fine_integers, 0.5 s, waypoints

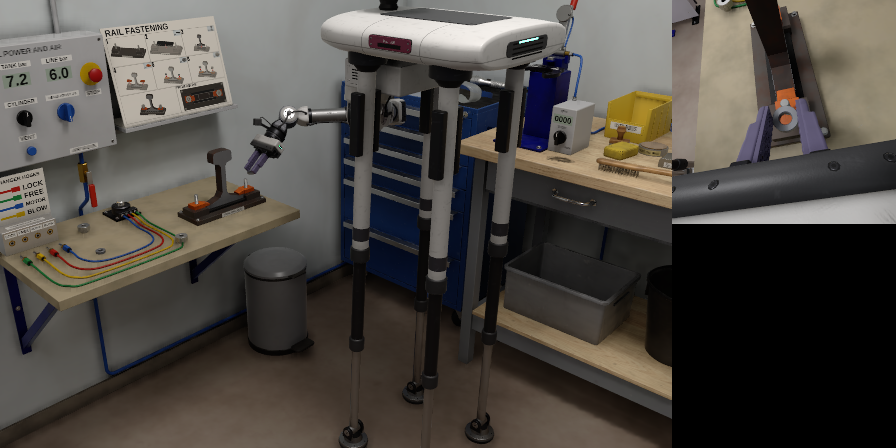R 642 126 111, 1 77 -64, 100 0 0, 26. Base. Camera -1084 1505 880, 63 -66 -41, -72 -69 0
64166,12619,11063,-17029,-17007,-8020,2613,0,0,0

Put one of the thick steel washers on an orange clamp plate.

64150,15251,10060,-17013,-16972,-7996,0,-10,0,0
